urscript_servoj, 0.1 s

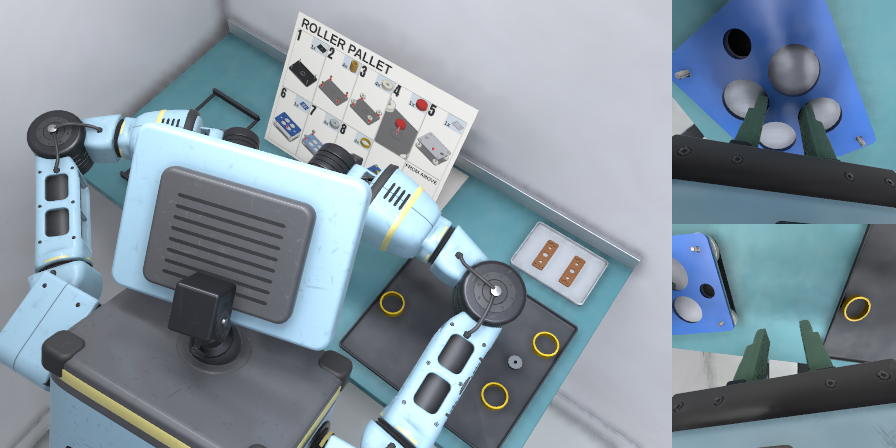R joints 131 13 -82 97 101 -99 72, 450 3 142, 0 -1 -100, 23 -97 1, 36. L joints 129 46 -99 114 95 -86 117, 466 201 41, -1 0 -100, 76 -64 -1, 37. Torso joints 356. Base. Camera -58 -311 1231, 43 26 -87, 49 -87 -2
servoj([2.2788, 0.2204, -1.4322, 1.6930, 1.7591, -1.7292, 1.2635]) # right
rq_move(172) # right
servoj([2.2601, 0.8088, -1.7211, 1.9938, 1.6595, -1.4960, 2.0443]) # left
rq_move(169) # left
set_torso([0.356])
set_base([0.000, 0.000, 0.0000])

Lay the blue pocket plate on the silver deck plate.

rq_move(144) # left
set_base([0.000, 0.000, -0.0001])
